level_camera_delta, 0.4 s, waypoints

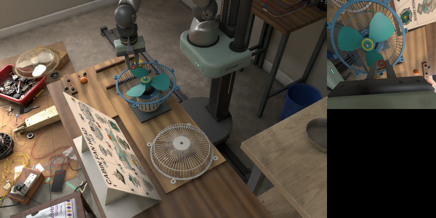R -158 762 898, -1 100 0, -97 -1 -25, 23. Base. Camera 1797, -3 76 65, 100 4 0

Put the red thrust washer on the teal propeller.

R548494460500500500477 B500500500
